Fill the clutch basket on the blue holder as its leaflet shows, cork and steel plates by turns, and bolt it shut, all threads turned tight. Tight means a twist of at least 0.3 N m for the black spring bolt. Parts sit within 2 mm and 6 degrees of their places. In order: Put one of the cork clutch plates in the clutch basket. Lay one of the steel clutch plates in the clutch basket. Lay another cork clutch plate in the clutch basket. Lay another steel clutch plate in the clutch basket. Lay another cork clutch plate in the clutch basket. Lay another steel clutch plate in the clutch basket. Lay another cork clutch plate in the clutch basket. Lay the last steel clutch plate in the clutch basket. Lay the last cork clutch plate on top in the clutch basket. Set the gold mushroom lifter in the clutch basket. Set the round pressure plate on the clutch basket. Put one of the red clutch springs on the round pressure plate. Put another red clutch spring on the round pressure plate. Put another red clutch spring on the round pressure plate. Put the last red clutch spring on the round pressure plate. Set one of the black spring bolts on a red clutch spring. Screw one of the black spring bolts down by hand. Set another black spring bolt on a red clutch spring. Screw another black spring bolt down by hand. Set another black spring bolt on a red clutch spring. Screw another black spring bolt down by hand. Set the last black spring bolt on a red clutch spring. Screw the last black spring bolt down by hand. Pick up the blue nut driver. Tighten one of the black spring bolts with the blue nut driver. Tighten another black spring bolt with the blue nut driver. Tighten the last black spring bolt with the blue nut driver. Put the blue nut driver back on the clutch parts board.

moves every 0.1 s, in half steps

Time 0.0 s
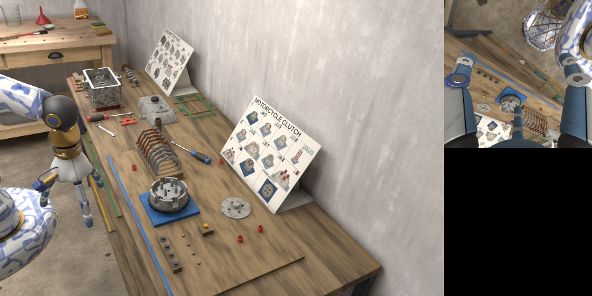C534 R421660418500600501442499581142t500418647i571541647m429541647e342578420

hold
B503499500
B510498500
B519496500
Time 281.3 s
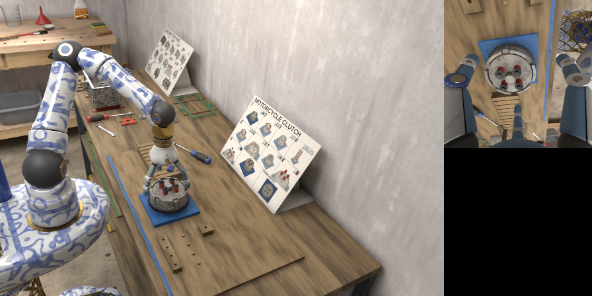C534 R465694483500600500401500516142t500420647i568539647m432540647e394601509

hold
Rt500499500
R500498502500496500500t500506501i498499500m503499500
R506494516500468500500t500515500i492496500m508496500
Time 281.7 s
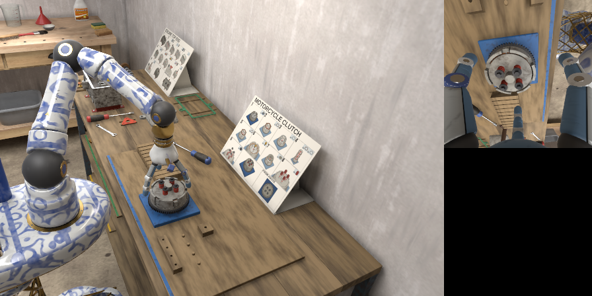C534 R465693483500600500401500513142t500421647i569540647m431540647e394601509

R512488534500438500500t500512500i489494500m510494500
R515490547500418500500t500509499i490494500m510494500
R517496556500410500500t500505500i491494500m509494500
R516500560500406500500t500505500i490494500m510494500
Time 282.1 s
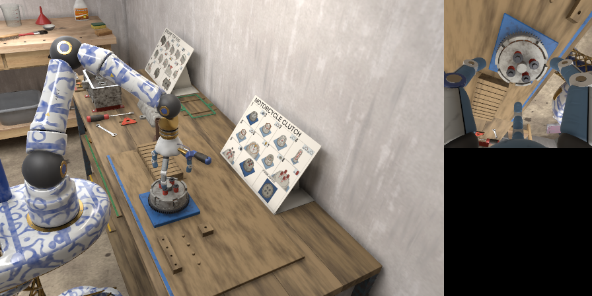C534 R468692494500600500411499454116t500434647i557532647m443533647e394597504

R516500560500406500500t500505500i490494500m510494500
R514498557500406498500t500505500i490495500m510495500
R513498555502406500500t500507500i490495500m510494500
R511500554502406500500t500508500i490494500m510494500
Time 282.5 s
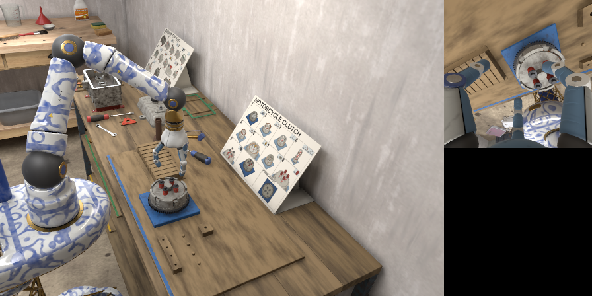C534 R471692504500600499454499411096t500440647i546527647m453527647e397595500

R511500552500406500500t500508500i490494500m510494500e516498494
R510500550500406500500t500508500i490494500m510494500e517500496
R510500550502406500500t500508500i490495500m510494500e520500495
R511498546502406500500t500508500i495497500m505497500
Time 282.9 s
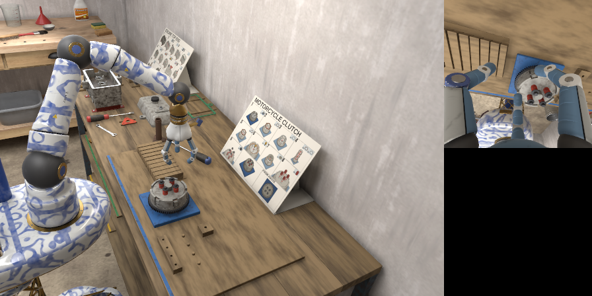C534 R473692517500600500529500404069t500451647i534520647m466519647e401595499

R511498544500406500500t500511500i496498500m504498500
R511500544500406500500t500512500
R514500543500406500500t500504499i493496498m507496498
R516500541500406500500t500502500i499499500m501499500
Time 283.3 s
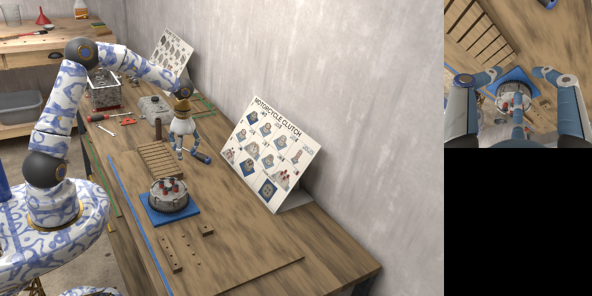C534 R476692526500600499584499445055t500461647i529517646m470517646e407595499

R517500539500406500500t500503499i498499499m502499499
R517500537502404500500t500504500i502501500m498501500
R519498538501404502500t500503500i502501500m498501500
R523498539500406500500e530518510
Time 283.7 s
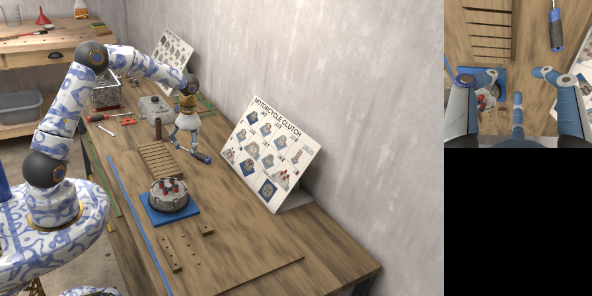C534 R480692534500600500599500512055t500464646i530517646m469518646e413597498

R524500541500406500500
R524500541500406500500
R527500540500406500500
R529500540500406500500
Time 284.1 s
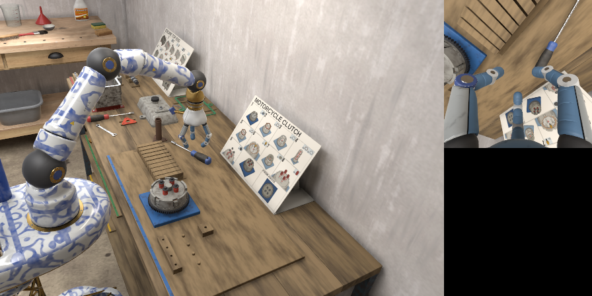C534 R486692543500600499569500573056t500464647i531518646m469518646e420602500

R528500542500404500500
R530502543500404500500
R530508543500406500500
R527518540500406500500
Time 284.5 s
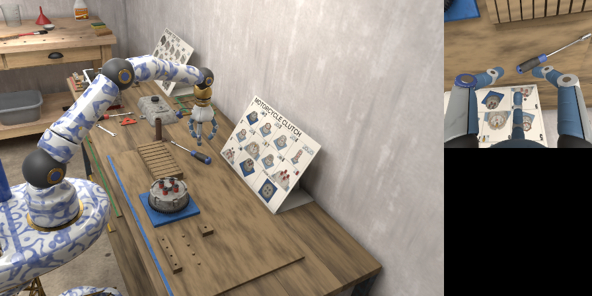C534 R492693552500600499506501600056t500464647i531518646m469518646e430610502

R524528535500406500500
R520546526500406500500e528544513
R516562519500406500500
R509570513500414500500
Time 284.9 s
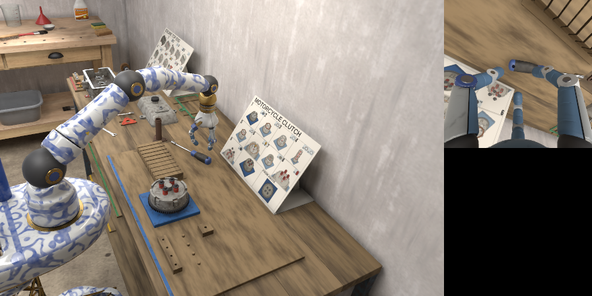C534 R495702557499600499448500585056t500464647i531518646m469518646e437620504

R507564506500428498500
R504538501500458498500
R500512502
R500500500502498500500
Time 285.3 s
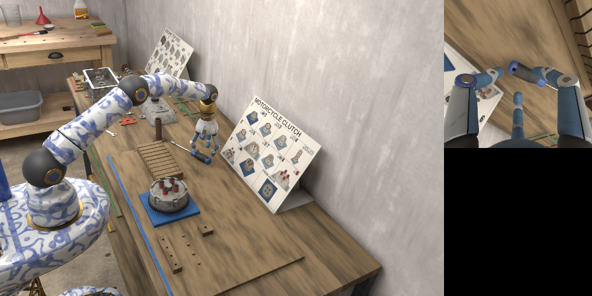C534 R496711558500600500422501563056t500464647i531518646m469518646e439624505

hold
hold
R500514500500502500500
R500532500
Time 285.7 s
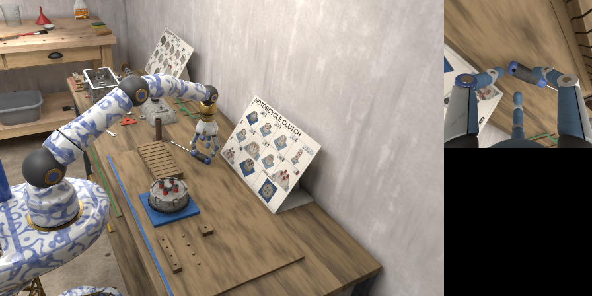C534 R496713558500600500423500563056t500464647i531518646m469518646e440624505

R500540500500502500500
R498540500
R498532500
R500526502
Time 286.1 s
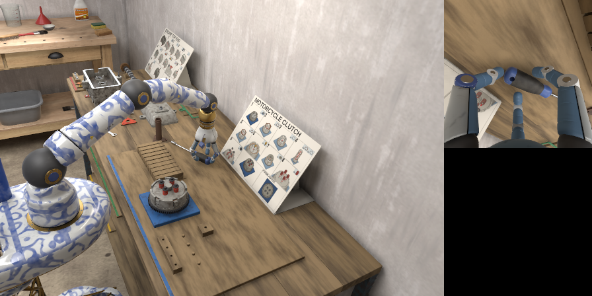C534 R496721558500600500423500564056t500464647i531518646m469518646e441628506

R500514500
R500504500
hold
hold
Ri495497501m506497501
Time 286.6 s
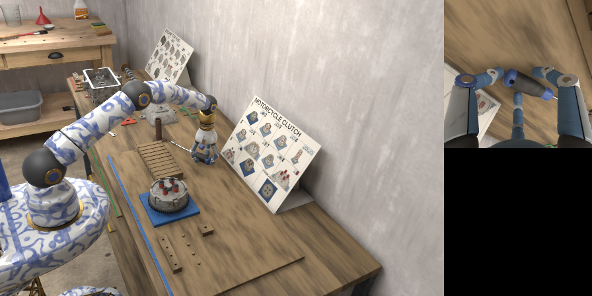C534 R496722558500600500423500564056t500464647i531518646m469518646e441629506

Rm505498502
Ri495497501
Ri495497501m505497501
Ri495497501m505496500
